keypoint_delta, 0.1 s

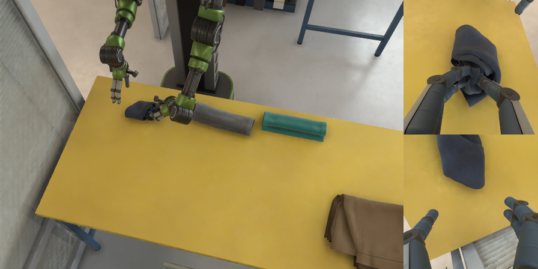R -406 1430 991, -9 93 -37, -22 -38 -90, 113, tips 0 -66 145, 12 64 147, -12 65 147. L -269 1493 923, -71 68 18, 24 -1 97, 1, tips 0 11 145, 12 -6 147, -12 -10 147. Base. Camera 2328, -3 88 47, 100 3 0

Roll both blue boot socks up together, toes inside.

R500500500501502504499498496t500500500i500500500m500500500 L500500500498499495501500503t500486494i500511495m500511496 B500500500
